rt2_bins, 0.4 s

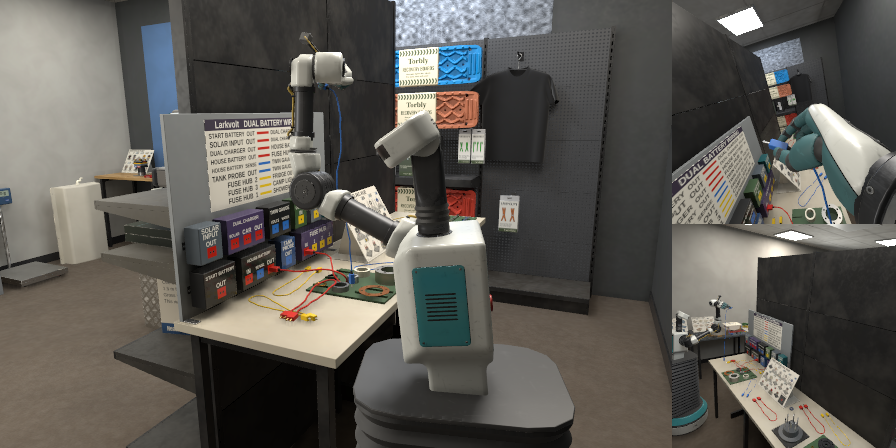R 361 -496 1544, 58 -70 -43, -54 -72 44, 1, tips 16 37 124, 16 60 125, 7 46 63, -10 43 56, -22 42 51. Base. Camera 10 952 1453, 22 -95 -21, -98 -22 -2

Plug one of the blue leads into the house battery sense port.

0 126 129 108 129 126 128 255 128 128 128 128 128 128 128 128 128 128 128 128 128 128 128 128 128 128
